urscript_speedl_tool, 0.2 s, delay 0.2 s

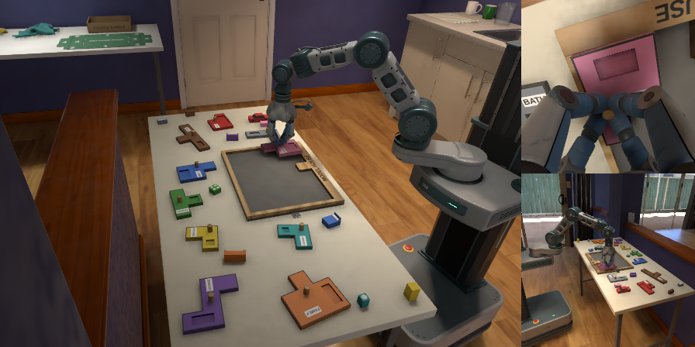R 90 672 1230, 0 100 0, -69 0 -72, 7, tips 0 -12 156, 13 0 157, 0 14 157, -13 0 157. Base. Camera 729, 1 56 83, 100 -3 0

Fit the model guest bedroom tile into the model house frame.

speedl(in_tool([0.005, 0.005, 0.006, 0.00, 0.00, 0.05]), a=5)
rq_move(255)
set_thumb([0.000, 0.000, 0.000])
set_index([0.000, 0.000, 0.000])
set_middle([0.000, 0.000, 0.000])
set_ring([0.000, 0.000, 0.000])
set_base([0.000, 0.000, 0.00])
